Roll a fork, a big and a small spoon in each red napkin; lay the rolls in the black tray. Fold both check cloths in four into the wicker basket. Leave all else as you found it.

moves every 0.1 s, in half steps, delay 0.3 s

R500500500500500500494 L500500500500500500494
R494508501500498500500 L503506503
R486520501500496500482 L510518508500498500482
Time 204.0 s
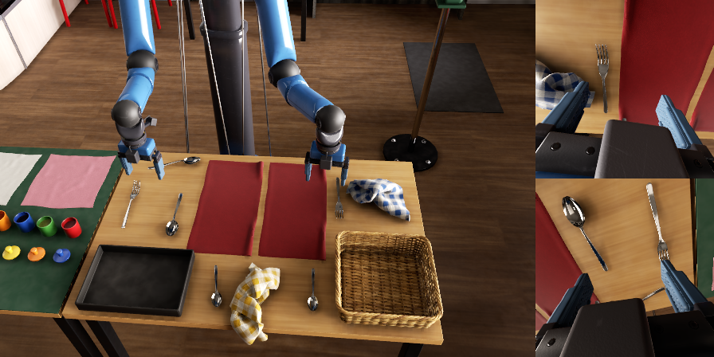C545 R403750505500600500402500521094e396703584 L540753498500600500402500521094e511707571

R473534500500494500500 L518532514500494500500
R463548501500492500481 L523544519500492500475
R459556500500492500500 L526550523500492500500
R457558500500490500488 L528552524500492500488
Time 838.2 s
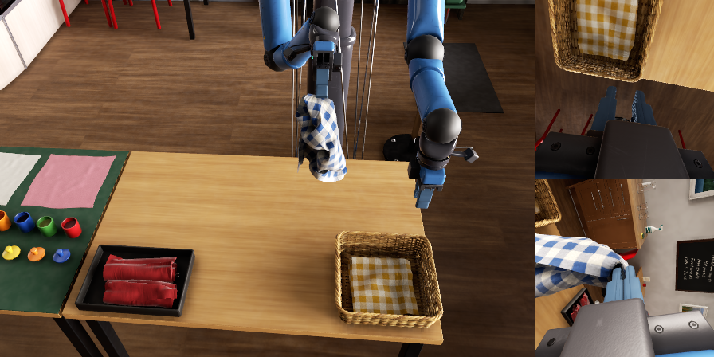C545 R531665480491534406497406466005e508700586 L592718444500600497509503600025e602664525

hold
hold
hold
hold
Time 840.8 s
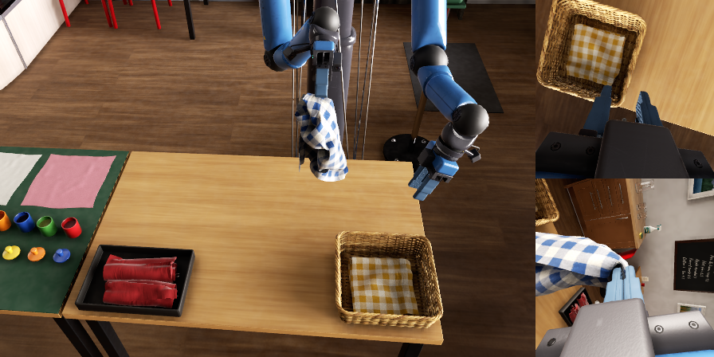C545 R531665480490534406497406466005e508700586 L593725459457590488494510599036e614684546

L496514534495492530500
L496514534496492528500
L493514532496492528500
L491516533496494528503
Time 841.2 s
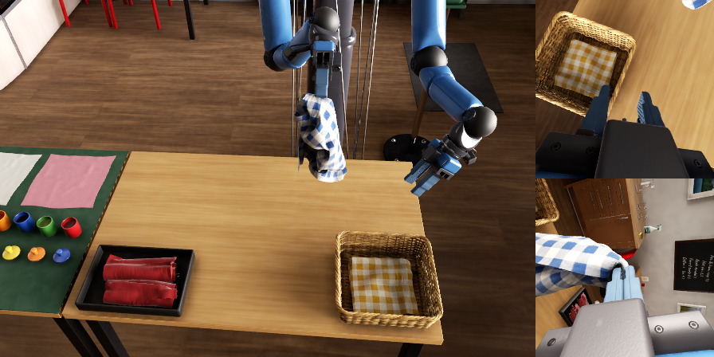C545 R531665480490534406497406466005e508700586 L592728465440578483485510598040e617689554

L491516533496492528500
L491514533496492528500
L489514531496492526500
L489514531496492526503
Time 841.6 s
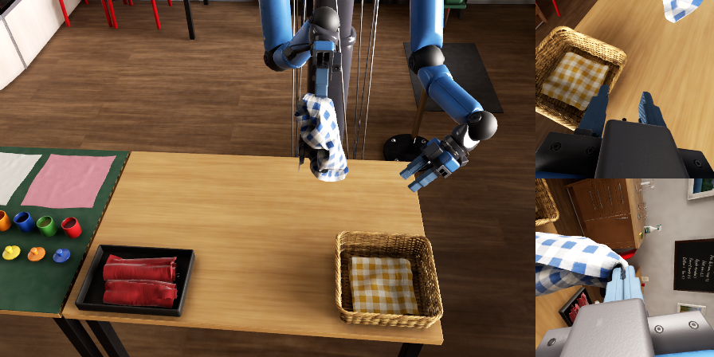C545 R531665480490534406497406466005e508700586 L591731473426563478478508597043e618694564

L487514532496494526500
L487514530496494526500
L488514528497494523500
L489512523497494521500
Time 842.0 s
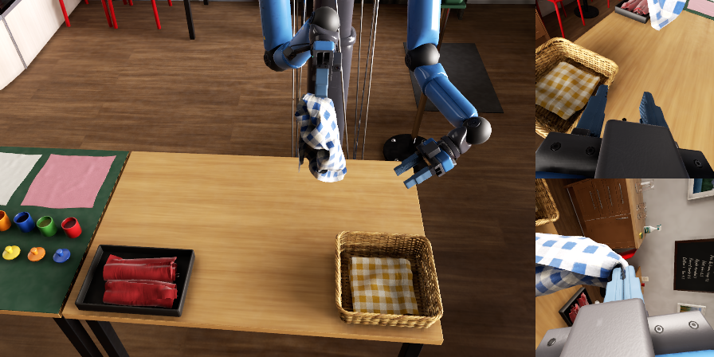C545 R531665480490534406497406466005e508700586 L589734480416546471470505595046e618697573

L490508519498496517500
L495504514498496511500
L498502507
hold
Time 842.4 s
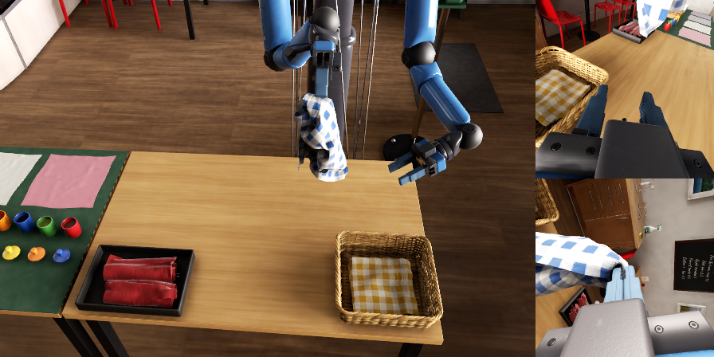C545 R531665480490534406497406466005e508700586 L587737486411529466465501594046e616698579

hold
hold
hold
hold
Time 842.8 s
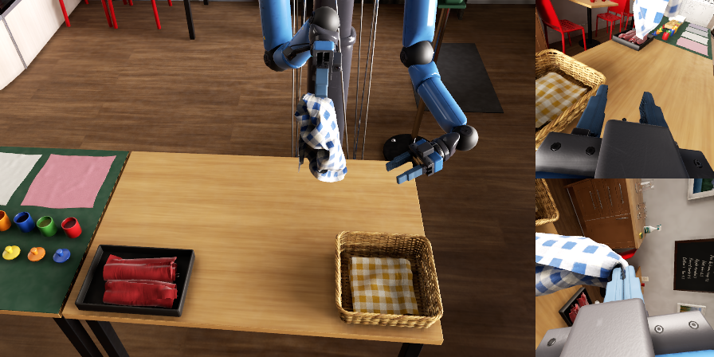C545 R531665480490534406497406466005e508700586 L586738488410525464463500593046e616699581

L483492496500500502506
L465484492499500502513
L448478488499500502500
L436472482499500504512
L432470481497500505500
L432472483497500505505
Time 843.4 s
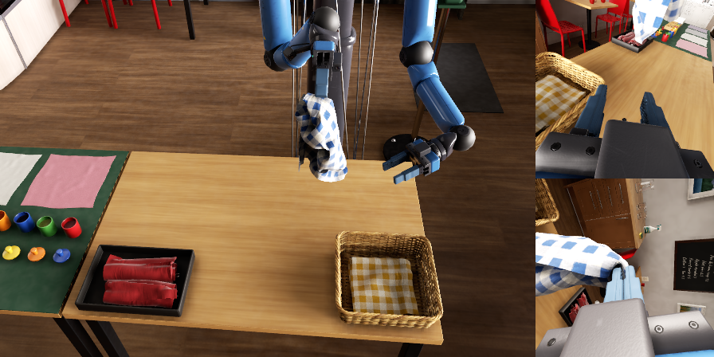C545 R531665480490534406497406466005e508700586 L582736487410524464463500593055e615699582

L439474484499500504500
L449476485499500504503
L463482490
L474488494499500502500
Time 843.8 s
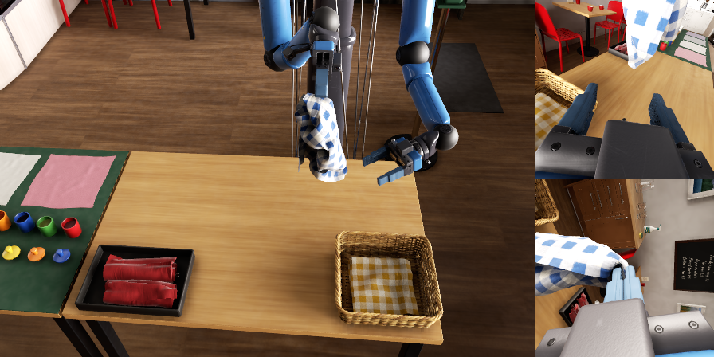C545 R531665480490534406497406466005e508700586 L567730483409520464463500593072e613699581

L487494497
hold
hold
hold
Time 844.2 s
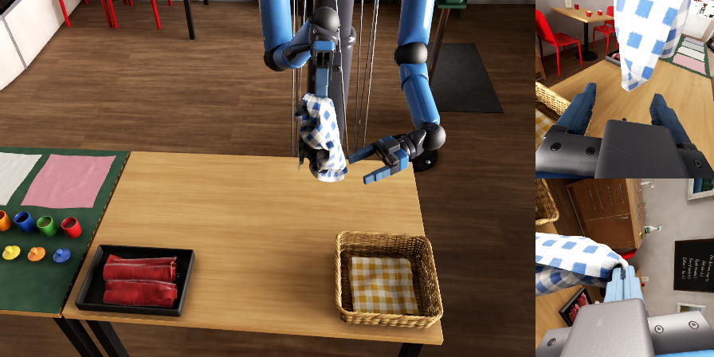C545 R531665480490534406497406466005e508700586 L558726481408518464464500593075e611698580

hold
hold
L502500500
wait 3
L496500507500494500497
